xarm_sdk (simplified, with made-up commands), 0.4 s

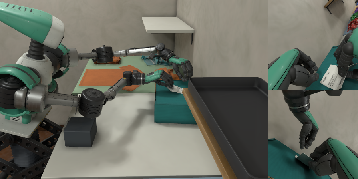R 699 170 932, 80 -3 -60, 60 -3 80, 0, tips 16 41 124, 22 51 125, 4 51 125, -12 44 120, -27 49 109. L 774 198 954, 34 -37 -86, -60 63 -50, 4, tips 15 -37 125, 21 -57 125, 4 -57 125, -12 -57 122, -28 -59 109. Base. Camera 574 -1029 1418, -5 92 -40, 100 5 0
right.set_servo_cartesian([699.0, 169.6, 932.3, 126.6, -0.4, 87.9])
right.set_gripper_position(0)
right.move_thumb(16.1, 40.7, 123.6)
right.move_index(21.6, 51.0, 125.5)
right.move_middle(3.5, 50.6, 125.0)
right.move_ring(-12.0, 44.2, 120.3)
right.move_little(-27.2, 49.3, 109.3)
left.set_servo_cartesian([774.3, 198.2, 954.1, -149.9, -0.1, -136.4])
left.set_gripper_position(37)
left.move_thumb(15.3, -37.4, 124.6)
left.move_index(20.8, -56.5, 125.3)
left.move_middle(4.1, -56.5, 125.0)
left.move_ring(-12.1, -57.1, 122.0)
left.move_little(-27.5, -58.7, 108.8)
base.move(0.0, 0.0, 0.0)

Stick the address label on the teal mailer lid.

right.set_servo_cartesian([699.1, 169.9, 926.0, 133.1, -0.1, 87.9])
right.move_thumb(18.6, 58.2, 116.4)
right.move_index(20.1, 39.8, 120.8)
right.move_middle(4.4, 45.1, 122.0)
right.move_ring(-11.9, 44.8, 120.7)
right.move_little(-27.2, 49.4, 109.3)
left.set_servo_cartesian([777.4, 182.5, 942.8, -149.9, -0.2, -137.2])
left.set_gripper_position(31)
left.move_thumb(15.4, -37.5, 124.6)
left.move_index(21.3, -56.5, 125.4)
left.move_middle(3.3, -56.6, 125.5)
left.move_ring(-12.1, -57.4, 122.0)
left.move_little(-27.5, -58.7, 108.7)
base.move(-0.1, 0.0, 0.0)
